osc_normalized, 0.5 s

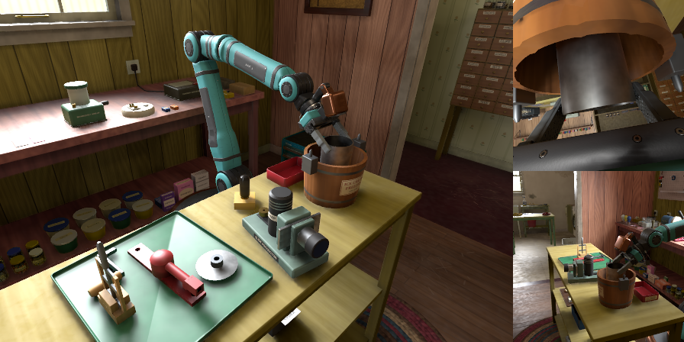R 540 -172 174, 75 -28 -60, 35 94 0, 90. Camera 757 -1060 556, -43 77 -47, 87 49 1

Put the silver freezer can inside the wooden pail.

[-0.004, -0.004, -0.023, 0.000, 0.000, 0.000, -0.45]
